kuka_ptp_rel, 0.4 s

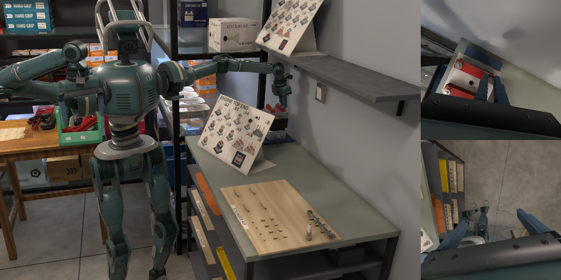R joints 136 63 -101 108 -60 111 -131, 360 -299 417, 0 0 -100, 0 -100 0, 110. L joints 69 106 -79 56 92 -72 36, 181 828 204, 5 26 -96, 99 -11 2, 12. Torso joints 482. Base. Camera 1558 -638 842, -75 53 -40, 58 82 1

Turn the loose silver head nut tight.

R: PTP_REL {A1 0.03, A2 0.10, A3 0.01, A4 0.07, A5 0.00, A6 0.02, A7 -0.02}
L: PTP_REL {A1 4.97, A2 0.90, A3 -3.46, A4 -4.49, A5 9.58, A6 0.62, A7 -41.94}
L: GRIP(9.4)
